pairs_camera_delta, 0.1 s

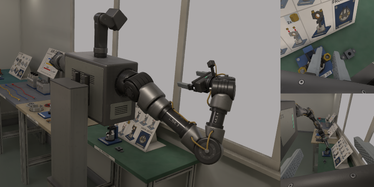R 223 -67 1437, -58 -18 80, 78 -43 46, 110. L -185 171 2159, 59 78 21, -1 27 -96, 23. Base. Camera 920, 6 -96 -26

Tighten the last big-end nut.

R: position x=+0 y=+0 z=+0 | L: position x=+1 y=-1 z=-1 rotation rx=-0.2 ry=-2.0 rz=+7.1 | base forward=+0 left=+0 turn_left=+0.0
